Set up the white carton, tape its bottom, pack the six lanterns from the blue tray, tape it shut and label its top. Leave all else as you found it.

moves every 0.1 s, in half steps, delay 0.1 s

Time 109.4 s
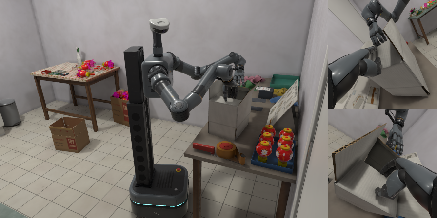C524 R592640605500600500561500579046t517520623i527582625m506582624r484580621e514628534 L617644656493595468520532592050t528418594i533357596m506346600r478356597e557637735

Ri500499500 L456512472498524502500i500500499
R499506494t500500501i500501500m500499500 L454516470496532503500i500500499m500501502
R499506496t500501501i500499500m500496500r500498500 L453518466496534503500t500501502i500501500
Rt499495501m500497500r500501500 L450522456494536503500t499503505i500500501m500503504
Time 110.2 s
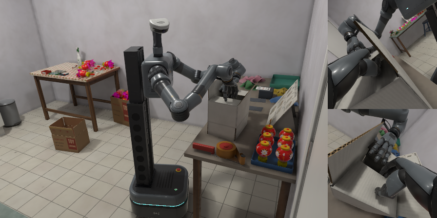C524 R592640605500600500561500579047t517516623i527580625m506580624r484580621e514627534 L596651640476592468555540573052t527420598i533357596m506347601r478356597e558642723

Rt498490500 L499506496t499504505
Lt500502502i500499498
R502500500500500500500 L502500500500500500500t501499498i500499498
Lt502496494i500498497
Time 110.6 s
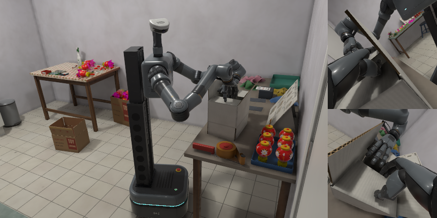C524 R592640605500600499561501579055t516509623i527580625m506580624r484580621e514627534 L596652639476592468555540573053t526422600i533357597m506347601r478356597e558642723

Rt500501501 Lt503494489
Rt501505501 Lt503495487
Rt501506501 Lt502497488
R498504498t501506500 L493514495498500502500t500500493
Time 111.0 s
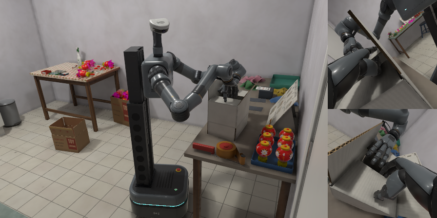C524 R592640605500600500561500579054t516510624i527580625m506580624r484580621e514628534 L596651639476592468556540573047t530415585i533356596m506347601r478356597e558642723

R497508496 L483540482495500505500t498503503
R497506494t501505500 L481556478491498507500t497504508
R499498490502498502500 L486554484491496507500t498502506
R503476479502496500500t501504499 L493540491493494505500t499500504
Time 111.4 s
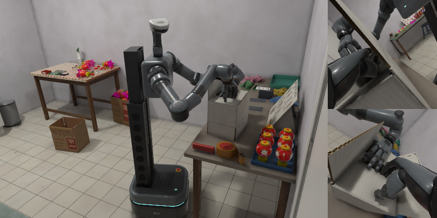C524 R591640604500600500560500580050t517514624i527580625m506581625r484580621e513627534 L593660636473589463553546571050t527417589i534356595m506346600r478355596e555647722

R509442464500494500500t500501499 L497528494t501499502i500497496m500502502
R519418465t500499500 L497528496499498504500t502497501i500497496m500503504
R534406479500502500500t500498500 L497526496i500497496m500505506r500501501
R552410493500508500500 Lt502500503i500499498m500507508
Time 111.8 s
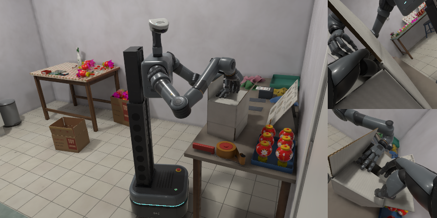C524 R594624598500600500559500581049t517514623i527580625m506580624r484580621e518621533 L593660636475589463553545572049t529415590i534353591m506346600r478355596e554647722

R569422503500510500500t500499500 Lt500504507i500501502
R585448504500510502500 Lt498509510i500503504r500501501
R604476496500508500500 L500522498
R615496488500506498500
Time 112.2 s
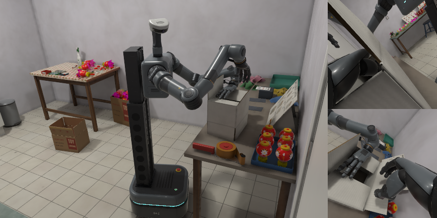C524 R611612598499600500564500577050t517514623i527580625m506580624r484580621e533612541 L592661635476590463553544573052t528421599i534355594m506349603r478356597e554647722

R619504486500506498500
R605506488500506498500
R582506491
R554504493500502498500
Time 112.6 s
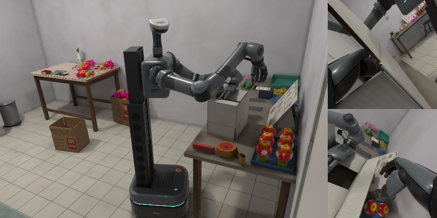C524 R632612596499600500567500574050t517513623i527580625m506580624r484580621e545607551 L592661635476590464553544573054t528423600i534355594m506349604r478356597e554647722

R526504496
hold
hold
hold
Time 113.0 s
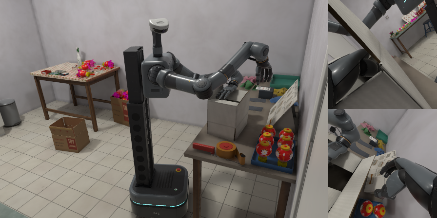C524 R635612595500600500567500574050t517513623i527580625m506580624r484580621e546606553 L592661635476590464553543573054t528423601i534355594m506349604r478356597e554647722

hold
hold
R508504499
R510504501
R508504501
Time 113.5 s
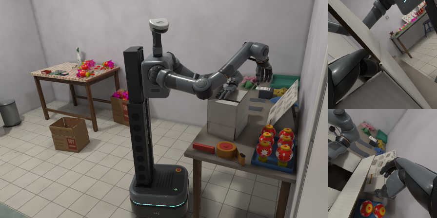C524 R636612595500600500567500574050t517513623i527580625m506580624r484580621e546606553 L592661635476590464553543573054t528423601i534355594m506349604r478356597e554647722

hold
hold
hold
R501524504
R495548511500498500500
